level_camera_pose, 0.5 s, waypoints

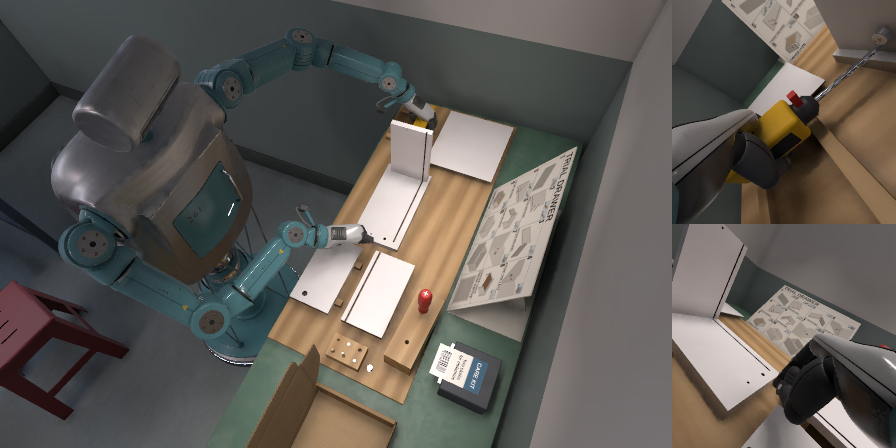R -39 1105 615, 42 88 21, 91 -40 -12, 0, tips 21 44 80, 18 48 125, 6 43 74. L 161 1148 1038, 7 100 7, -90 3 43, 0, tips 20 -54 100, 21 -53 114, 5 -42 99. Base. Camera 1172, -9 85 52, 99 11 0
R490776404542588521591460488000t500500500i500500500m500500500 L540787510507600507410503543000t500500500i500500500m500500500 B500500500

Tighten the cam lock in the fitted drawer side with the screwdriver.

R491785407542588521591460488000i500501500 L540786509507600506409504541000t505477478i499516491m501510487
